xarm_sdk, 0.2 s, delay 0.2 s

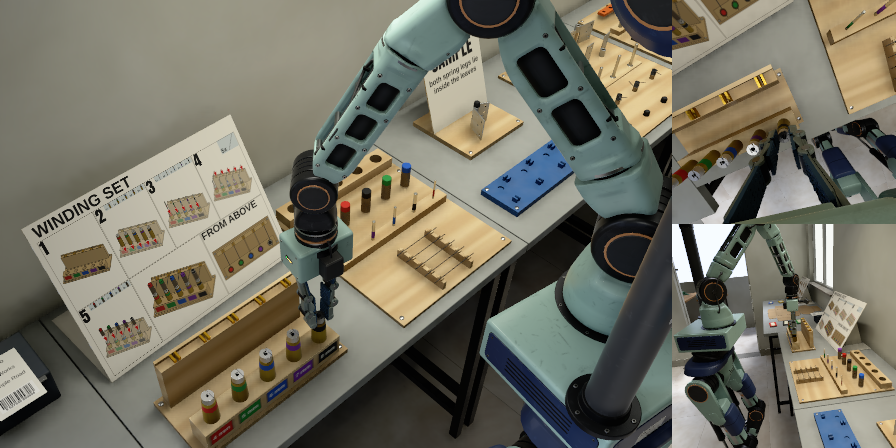R 339 286 117, -1 -1 -100, 1 -100 1, 19. Base. Camera -303 677 1049, 60 -39 -70, -54 -84 1
arm.set_servo_cartesian([339.0, 286.1, 117.0, 179.5, 0.3, 0.6])
arm.set_gripper_position(117)
base.move(0.0, 0.0, 0.0)

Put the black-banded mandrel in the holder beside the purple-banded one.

arm.set_servo_cartesian([339.0, 285.9, 115.8, 179.5, 0.3, 0.5])
arm.set_gripper_position(222)
base.move(-0.1, 0.1, 0.0)
